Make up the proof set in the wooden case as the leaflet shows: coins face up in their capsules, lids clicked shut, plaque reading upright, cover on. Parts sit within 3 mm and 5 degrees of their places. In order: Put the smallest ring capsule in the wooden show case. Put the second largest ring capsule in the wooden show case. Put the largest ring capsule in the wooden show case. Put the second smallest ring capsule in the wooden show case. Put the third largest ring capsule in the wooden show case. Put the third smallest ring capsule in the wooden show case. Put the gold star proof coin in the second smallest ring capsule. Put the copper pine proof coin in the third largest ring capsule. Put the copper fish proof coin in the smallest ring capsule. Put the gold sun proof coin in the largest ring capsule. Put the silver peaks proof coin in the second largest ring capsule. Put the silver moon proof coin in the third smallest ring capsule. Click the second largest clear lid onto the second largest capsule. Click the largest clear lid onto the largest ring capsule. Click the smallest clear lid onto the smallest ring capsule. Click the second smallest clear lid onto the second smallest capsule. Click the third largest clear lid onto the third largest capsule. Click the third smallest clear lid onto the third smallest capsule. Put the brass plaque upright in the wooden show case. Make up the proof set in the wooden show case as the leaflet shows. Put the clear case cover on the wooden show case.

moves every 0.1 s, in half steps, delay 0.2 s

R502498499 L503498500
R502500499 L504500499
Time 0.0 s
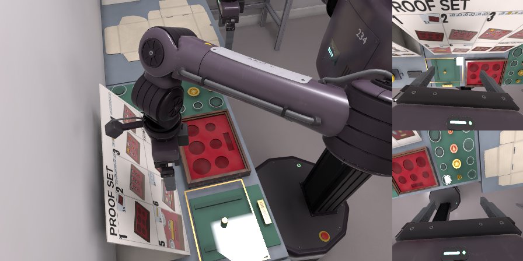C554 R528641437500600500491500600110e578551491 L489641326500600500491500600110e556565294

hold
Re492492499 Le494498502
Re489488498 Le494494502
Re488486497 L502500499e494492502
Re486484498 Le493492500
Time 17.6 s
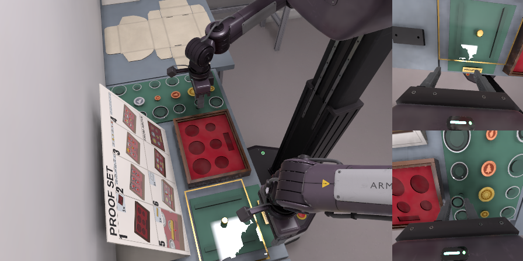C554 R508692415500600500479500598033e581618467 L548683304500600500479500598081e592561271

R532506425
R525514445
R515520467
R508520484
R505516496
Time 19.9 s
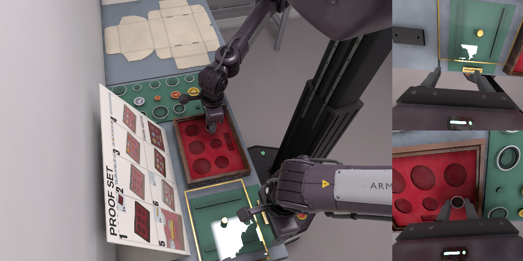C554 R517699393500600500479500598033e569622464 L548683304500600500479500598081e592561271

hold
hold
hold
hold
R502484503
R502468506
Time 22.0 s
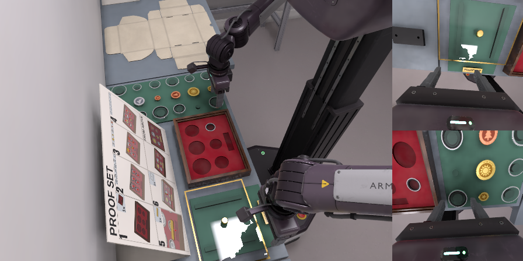C554 R523694422500600500479500598062e590611477 L548683304500600500479500598081e592561271

R501520502
R501516502
R501510502
R501506502
hold
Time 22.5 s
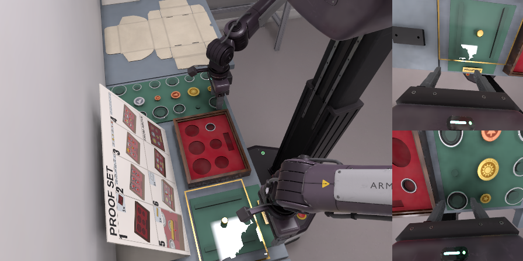C554 R523698422500600500479500598062e588612477 L548683304500600500479500598081e592561271

hold
R501500502500500500480
hold
hold
hold
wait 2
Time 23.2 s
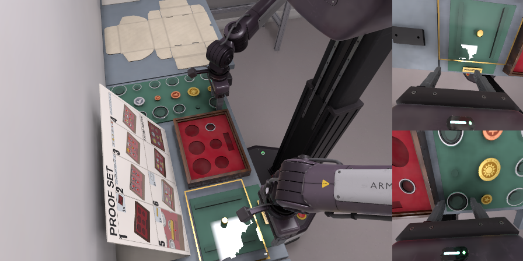C554 R523699422500600500479500598062e588612477 L548683304500600500479500598081e592561271

hold
hold
R501482502
R500466500
R497462492
R492466479
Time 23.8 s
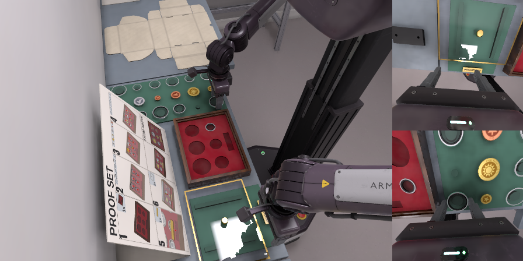C554 R523698422500600500479500598051e588612477 L548683304500600500479500598081e592561271

R485474459
R478484442
R472492427
R469498416
R468500415
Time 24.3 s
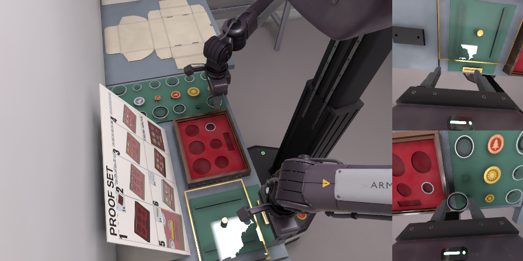C554 R521690415500600500479500598051e583615475 L549682304500600500479500598081e592561271

R470498413
R470498413
R469498416
R474502425
R478508439
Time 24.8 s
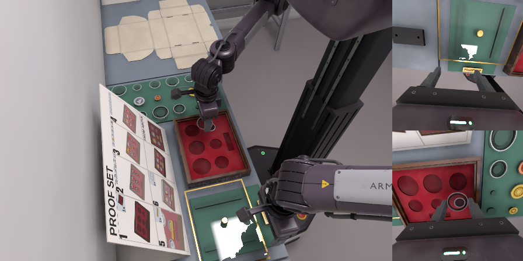C554 R511690388500600500479500598051e566623460 L548683304500600500479500598081e592561271

R485514459
R492518476
R496518491
R500516500
R500508503
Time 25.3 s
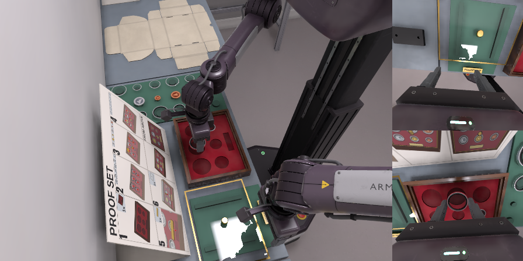C554 R505693373500600500479500598051e557624447 L548683304500600500479500598081e592561271

R501502502
hold
hold
R500504503
R500510503
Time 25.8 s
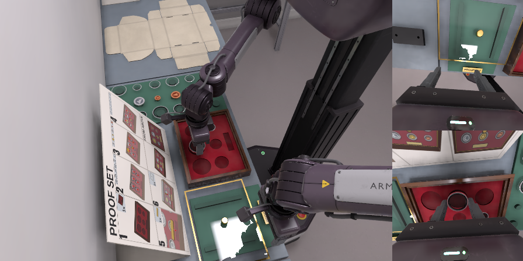C554 R505696373500600500479500598051e556624446 L548683304500600500479500598081e592561271

R500510503
R500508503
R501506502
R501504502
hold
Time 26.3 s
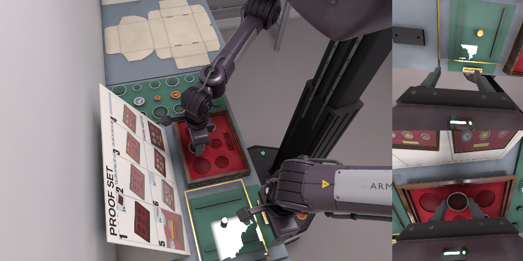C554 R505698373500600500479500598051e556624446 L548683304500600500479500598081e592561271

hold
hold
R502500503500500500510
R502500503500500500507
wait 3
R501498502
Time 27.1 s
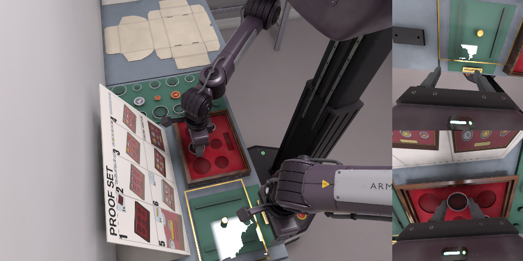C554 R505699373500600500479500598054e556624446 L548683304500600500479500598081e592561271

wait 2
R501484502
R501468504
R496464515
R488468528500500500509
R479476547
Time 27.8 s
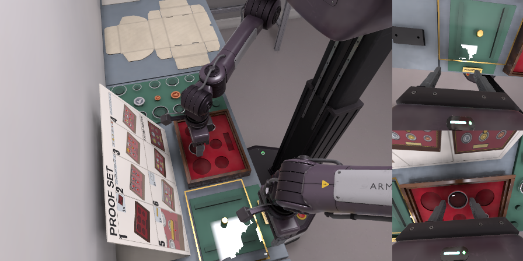C554 R505695373500600500479500598058e556624446 L548683304500600500479500598081e592561271

R469486564
R462492577
R459496586
R455500589
R450500588
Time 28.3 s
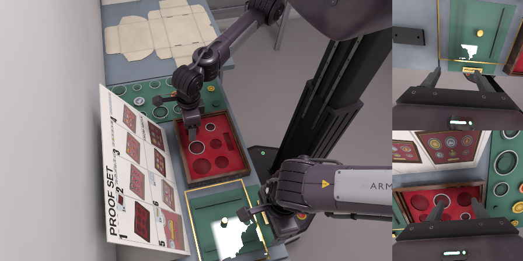C554 R499690384500600500479500598067e560624452 L548683304500600500479500598081e592561271

R444500582
R440500575
R440502553
R442506529
R457510506
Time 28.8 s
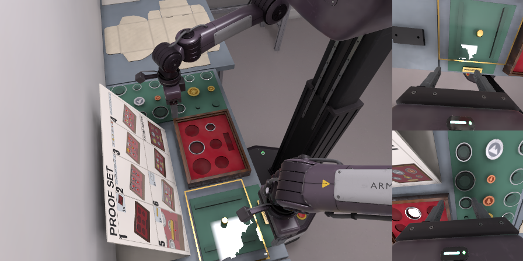C554 R483690409500600500479500598067e562624453 L548683304500600500479500598081e592561271

R477514492
R490514493
R499512498
R502506503
hold
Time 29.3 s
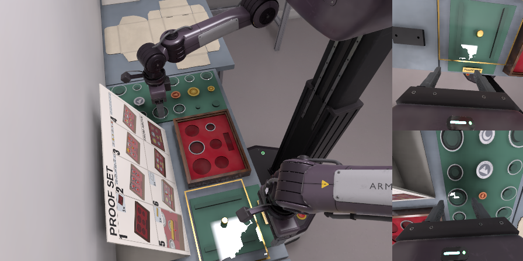C554 R473693411500600500479500598067e554624449 L548683304500600500479500598081e592561271

hold
hold
R501510502
R501520502
R500522503
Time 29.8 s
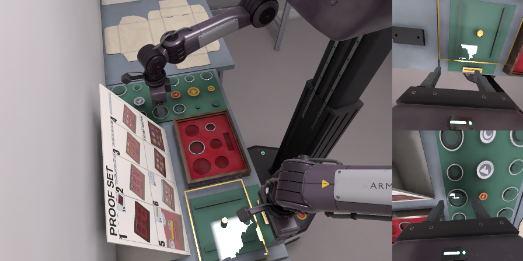C554 R473694411500600500479500598067e554624450 L548683304500600500479500598081e592561271

R498516501
R501510502
R504504502
R504502502
hold
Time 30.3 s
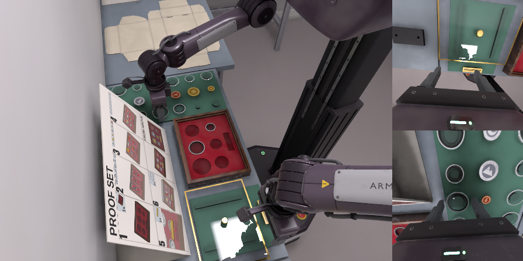C554 R473699411500600500479500598067e553624450 L548683304500600500479500598081e592561271

R501500502500500500480
hold
hold
hold
hold
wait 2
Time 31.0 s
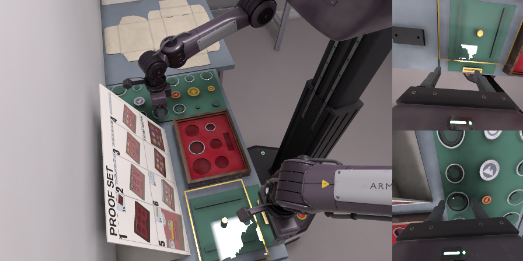C554 R473699411500600500479500598056e553624450 L548683304500600500479500598081e592561271

hold
R501482502
R502466503
R513462511
R527466513
R547474501
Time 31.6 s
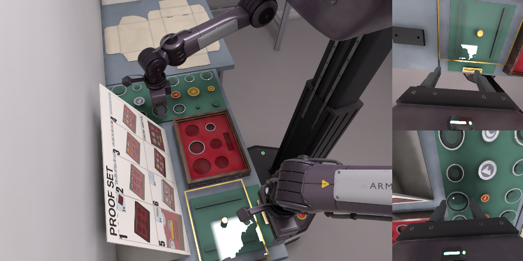C554 R473696411500600500479500598055e554624450 L548683304500600500479500598081e592561271

R564484479
R566492448
R563498423
R556500410
R548500406
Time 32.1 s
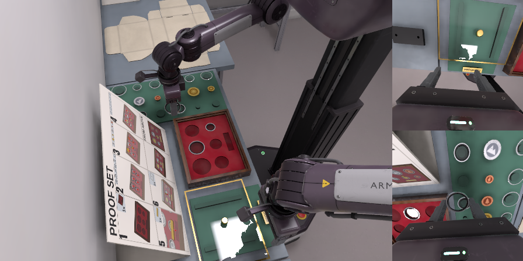C554 R487690406500600500479500598055e563624454 L549682304500600500479500598081e592561271

R544498404
R543498402
R542498401
R540498402
R533502412
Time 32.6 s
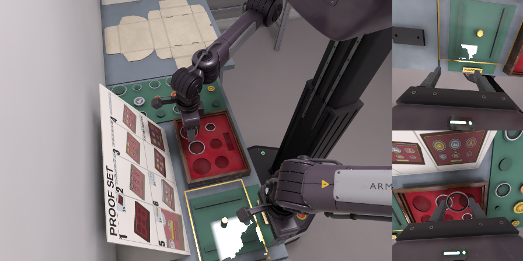C554 R500690380500600501479499598055e557624449 L548683304500600500479500598081e592561271

R525508428
R518514453
R512518472
R506518488
R503516498
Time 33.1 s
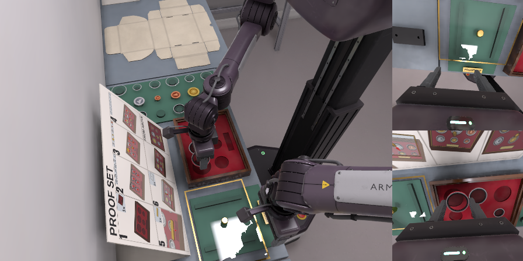C554 R508692357500600501479499598055e551622436 L548683304500600500479499598081e592561271

hold
hold
hold
hold
R500506503
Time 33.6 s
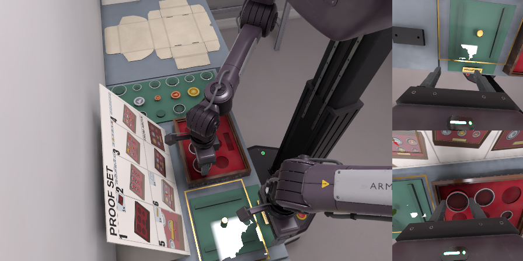C554 R509695355500600500479500598055e551622434 L548683304500600500479500598081e592561271

R498512504
R500510503e490498497
R502508503
R501506504
R502504503
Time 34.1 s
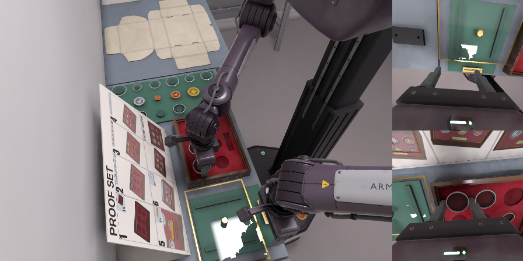C554 R508698356500600500479500598055e550622433 L548683304500600500479500598081e592561271

hold
R501500502
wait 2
R501498502500500500510
R501498502500500500505
hold
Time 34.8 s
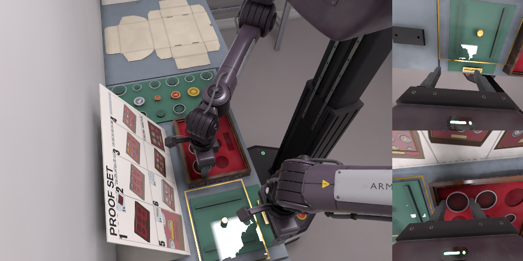C554 R508699356500600500479500598055e550621433 L548683304500600500479500598081e592561271

hold
hold
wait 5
R501498504
hold
hold
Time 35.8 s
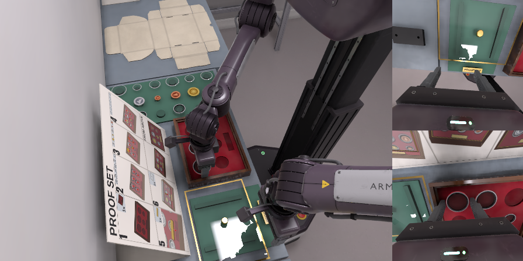C554 R508699356500600500479500598060e550621433 L548683304500600500479500598081e592561271

R500500503
hold
R501496502
R501482502
R501470504
R500466517
